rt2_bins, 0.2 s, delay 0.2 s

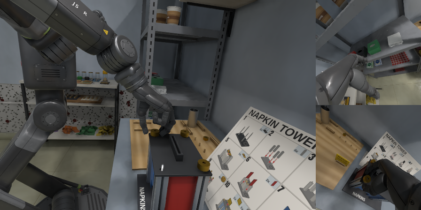R 246 -478 189, 0 0 -100, 95 -31 0, 31, tips 15 24 125, 23 69 126, 6 70 126, -10 41 63, -22 40 56. L 337 426 400, 0 0 -100, -100 0 0, 96, tips 15 12 123, 21 -106 124, 4 -106 125, -13 -107 122, -28 -104 102. Base. Camera 39 -859 399, 46 83 -30, 88 -46 9

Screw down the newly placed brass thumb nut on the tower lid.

0 129 127 129 127 128 146 173 128 128 128 128 128 128 128 128 128 128 128 129 128 128 128 129 129 128 128 128 128 0 128 128 128 128 128 128 128 128 128 128 128 128 128 128 128 128 128 128
